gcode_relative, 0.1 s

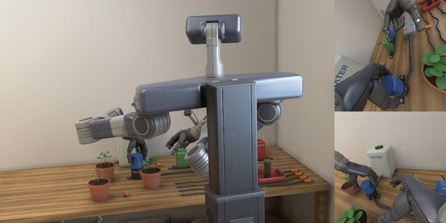R 538 36 140, 5 72 -69, 100 -7 0, 87, tips 15 -4 124, 24 98 125, 6 97 125, -10 40 66, -21 39 60. L 603 184 91, -4 8 -100, -47 88 9, 64, tips 15 -7 125, 21 -86 125, 4 -86 126, -13 -86 121, -27 -87 109. Base. Camera -1425 520 754, 95 -23 -21, -25 -97 -5

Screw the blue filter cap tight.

T2 G91 G1 X0.3 Y-0.6 Z-0.7 A0.3 B0.4 C8.8 S63.2
